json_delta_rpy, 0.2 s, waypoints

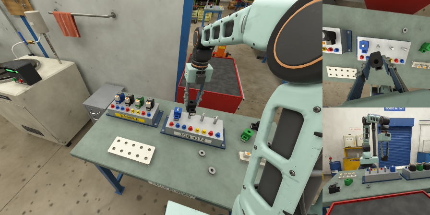R 498 153 225, -2 0 -100, 35 -94 0, 41. Base. Head 17 44. Camera -1 159 640, 69 21 -69, 29 -96 0

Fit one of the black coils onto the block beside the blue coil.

{"arm": {"position": {"x": 25.9, "y": -4.6, "z": -7.2}, "rotation": {"roll": 0.2, "pitch": -0.4, "yaw": -14.9}, "grip": 0.22}, "base": {"forward": -0.1, "left": 0.0, "turn_left": 0.0}}
